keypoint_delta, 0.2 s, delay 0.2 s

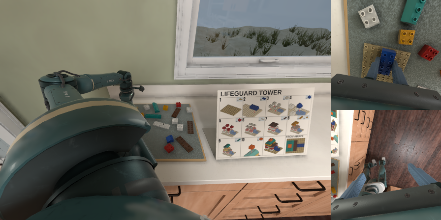R 445 33 -124, 0 100 0, 54 0 -84, 110. L -217 453 611, 0 100 0, -3 0 -100, 31. Base. Head 57 37. Camera 499, 0 60 80, 100 0 0

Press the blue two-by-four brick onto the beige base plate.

R500500500 L499504500503500531501500471 B500500500
